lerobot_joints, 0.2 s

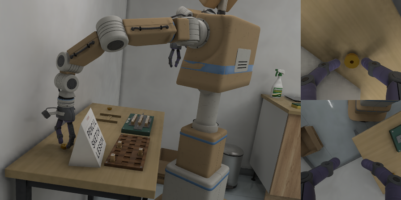R joints 120 28 -101 112 -84 25 83, 352 -205 308, 0 0 -100, 0 100 0, 36, tips 0 -27 146, 0 26 147. L joints 78 68 -117 67 -52 10 -92, 308 597 26, 0 0 -100, 100 -8 0, 36, tips 0 26 146, 0 -26 146. Torso joints 634. Base. Camera -463 1154 443, 56 -79 -23, -80 -59 11
{"right_j1.pos": 119.8, "right_j2.pos": 28.3, "right_j3.pos": -100.8, "right_j4.pos": 111.9, "right_j5.pos": -83.6, "right_j6.pos": 25.3, "right_j7.pos": 82.6, "right_grip.pos": 29, "right_thumb_x.pos": 0.0, "right_thumb_y.pos": -26.9, "right_thumb_z.pos": 146.1, "right_index_x.pos": 0.0, "right_index_y.pos": 26.0, "right_index_z.pos": 146.6, "left_j1.pos": 78.1, "left_j2.pos": 68.5, "left_j3.pos": -117.5, "left_j4.pos": 66.9, "left_j5.pos": -52.0, "left_j6.pos": 9.9, "left_j7.pos": -91.6, "left_grip.pos": 28, "left_thumb_x.pos": 0.0, "left_thumb_y.pos": 26.1, "left_thumb_z.pos": 146.2, "left_index_x.pos": 0.0, "left_index_y.pos": -26.0, "left_index_z.pos": 146.4, "t1.pos": 634.1, "forward.pos": 0.0, "left.pos": 0.0, "turn_left.pos": 0.0}

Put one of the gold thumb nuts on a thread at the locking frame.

{"right_j1.pos": 119.8, "right_j2.pos": 28.3, "right_j3.pos": -100.7, "right_j4.pos": 112.0, "right_j5.pos": -83.6, "right_j6.pos": 25.4, "right_j7.pos": 82.8, "right_grip.pos": 29, "right_thumb_x.pos": 0.0, "right_thumb_y.pos": -27.4, "right_thumb_z.pos": 146.3, "right_index_x.pos": 0.0, "right_index_y.pos": 25.7, "right_index_z.pos": 146.9, "left_j1.pos": 76.3, "left_j2.pos": 67.5, "left_j3.pos": -117.4, "left_j4.pos": 65.8, "left_j5.pos": -50.3, "left_j6.pos": 10.4, "left_j7.pos": -91.1, "left_grip.pos": 28, "left_thumb_x.pos": 0.0, "left_thumb_y.pos": 26.3, "left_thumb_z.pos": 146.3, "left_index_x.pos": 0.0, "left_index_y.pos": -26.4, "left_index_z.pos": 147.2, "t1.pos": 634.1, "forward.pos": 0.1, "left.pos": 0.1, "turn_left.pos": 0.0}
